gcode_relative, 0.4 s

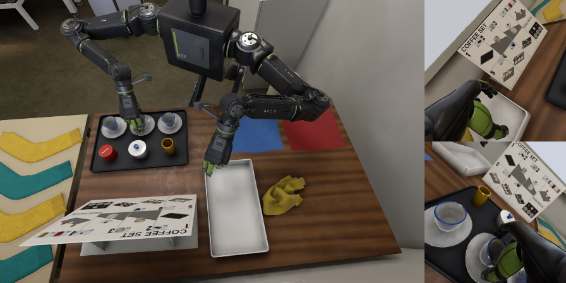R 394 -128 55, 0 0 -100, 82 57 0, 78, tips 15 0 125, 23 93 126, 6 93 125, -10 40 65, -22 39 59. L 465 266 160, 0 0 -100, -100 -3 0, 70, tips 15 -4 125, 24 -89 126, 6 -90 125, -10 -40 66, -21 -39 60. Base. Camera 690 359 802, -41 -18 -90, -42 91 1

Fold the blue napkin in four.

T1 G91 G1 X0.0 Y0.6 Z11.6
T2 G91 G1 X0.0 Y0.0 Z0.0 A0.0 B0.0 C0.0 S70.3
